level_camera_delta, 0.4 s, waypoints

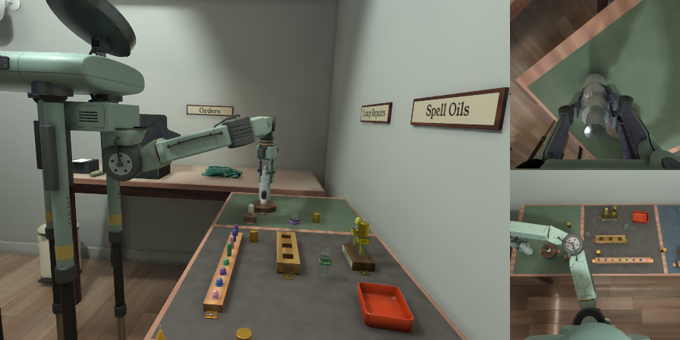R 56 273 1350, 0 100 0, 79 0 -61, 39. Base. Camera 372, 1 17 99, 100 -4 0

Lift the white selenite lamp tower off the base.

R500507500500500500523 B500500500
